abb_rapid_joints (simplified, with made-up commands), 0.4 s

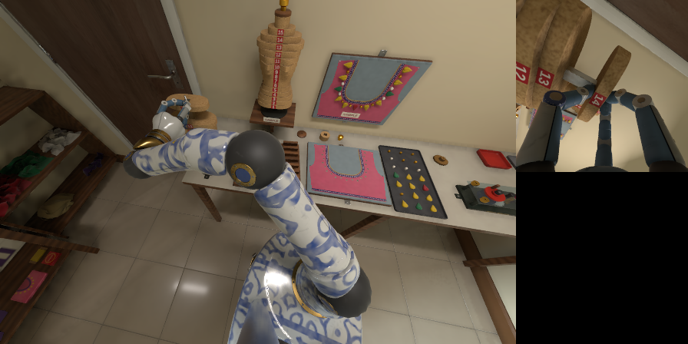R joints -62 43 30 82 -112 86 119, 389 572 375, 99 16 -5, 5 1 100, 12, tips 0 -21 146, 6 9 142, -4 9 142. Torso joints 493. Base. Camera 5 175 743, 50 18 -85, 33 -94 0
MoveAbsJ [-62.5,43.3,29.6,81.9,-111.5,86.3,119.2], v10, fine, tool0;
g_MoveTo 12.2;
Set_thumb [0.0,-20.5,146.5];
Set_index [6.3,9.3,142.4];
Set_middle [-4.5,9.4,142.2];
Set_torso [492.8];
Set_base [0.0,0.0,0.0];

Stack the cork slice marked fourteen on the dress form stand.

MoveAbsJ [-62.5,43.5,29.6,81.7,-111.6,86.3,119.3], v10, fine, tool0;
g_MoveTo 0.0;
Set_thumb [0.0,-17.6,145.0];
Set_index [4.3,6.9,140.9];
Set_middle [-2.5,6.9,140.7];
Set_base [0.1,0.1,0.0];
